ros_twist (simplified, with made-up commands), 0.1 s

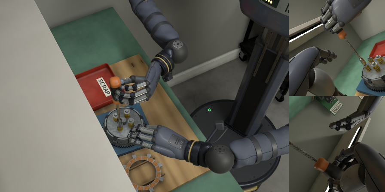R 586 -225 286, 76 -65 1, 65 76 -2, 27, tips 15 25 124, 21 66 125, 4 68 125, -13 67 122, -28 64 110. L 611 -91 185, 15 -60 -78, -19 76 -62, 96, tips 15 12 123, 21 -106 124, 4 -106 125, -13 -107 122, -28 -104 102. Base. Camera 999 203 1117, -44 -36 -82, -63 78 0

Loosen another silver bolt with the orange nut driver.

right_twist: {linear: {x: -0.003, y: -0.003, z: -0.007}, angular: {x: 0.00, y: 0.00, z: 0.00}}
right_gripper: {position: 0.012}
right_thumb: {thumb_x: 0.000, thumb_y: 0.000, thumb_z: 0.000}
right_index: {index_x: 0.000, index_y: 0.000, index_z: 0.000}
right_middle: {middle_x: 0.000, middle_y: 0.000, middle_z: 0.000}
right_ring: {ring_x: 0.000, ring_y: 0.000, ring_z: 0.000}
right_little: {little_x: 0.000, little_y: 0.000, little_z: 0.000}
left_twist: {linear: {x: 0.000, y: 0.000, z: 0.000}, angular: {x: 0.00, y: 0.00, z: 0.00}}
left_gripper: {position: 0.096}
left_thumb: {thumb_x: 0.000, thumb_y: 0.000, thumb_z: 0.000}
left_index: {index_x: 0.000, index_y: 0.000, index_z: 0.000}
left_middle: {middle_x: 0.000, middle_y: 0.000, middle_z: 0.000}
left_ring: {ring_x: 0.000, ring_y: 0.000, ring_z: 0.000}
left_little: {little_x: 0.000, little_y: 0.000, little_z: 0.000}
cmd_vel: {linear: {x: 0.000, y: 0.000}, angular: {z: 0.00}}
